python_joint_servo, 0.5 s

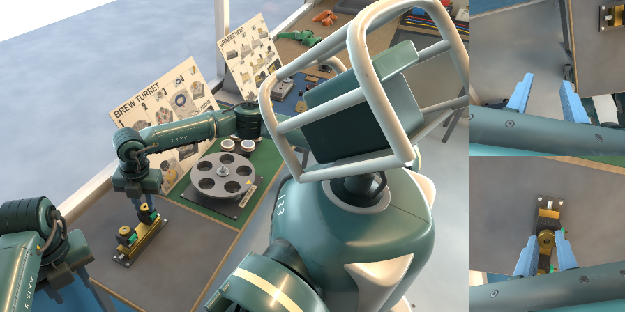R joints 88 -6 -84 61 -95 94 -56, 495 91 101, 1 0 -100, -84 -54 -1, 24. L joints 109 73 -97 114 -81 99 -154, 391 341 170, 0 1 -100, -26 -97 -1, 40. Torso joints 354. Base. Camera -30 390 761, 46 -60 -66, -79 -61 0
right.servo_j([1.533, -0.106, -1.464, 1.059, -1.661, 1.643, -0.981])
right.gripper.move(0.024)
left.servo_j([1.906, 1.271, -1.686, 1.985, -1.407, 1.722, -2.683])
left.gripper.move(0.040)
torso.move(0.354)
base.move(0.000, 0.000, 0.000)

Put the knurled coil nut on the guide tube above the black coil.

right.servo_j([1.523, -0.099, -1.449, 1.076, -1.681, 1.648, 0.131])
right.gripper.move(0.015)
left.servo_j([1.906, 1.271, -1.685, 1.986, -1.407, 1.723, -2.682])
